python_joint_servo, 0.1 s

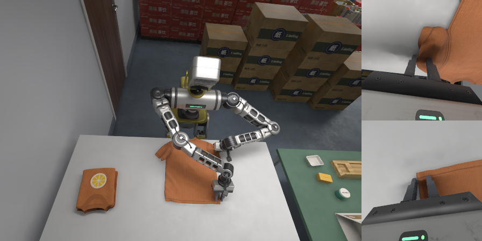R joints 75 -23 -89 39 52 -76 67, 544 148 816, 43 -5 -90, 0 -100 5, 24. L joints 58 60 -77 136 85 -91 73, 235 186 817, -27 -7 -96, 0 -100 7, 26. Torso joints 353. Base. Camera 838 -180 1892, -62 9 -78, 2 99 10
right.servo_j([1.318, -0.404, -1.555, 0.680, 0.905, -1.320, 1.161])
right.gripper.move(0.024)
left.servo_j([1.006, 1.053, -1.338, 2.367, 1.475, -1.592, 1.276])
left.gripper.move(0.026)
torso.move(0.353)
base.move(0.000, 0.000, 0.000)

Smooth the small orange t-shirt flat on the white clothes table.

right.servo_j([1.315, -0.394, -1.556, 0.693, 0.903, -1.319, 1.164])
right.gripper.move(0.018)
left.servo_j([1.005, 1.043, -1.341, 2.368, 1.471, -1.593, 1.286])
left.gripper.move(0.021)
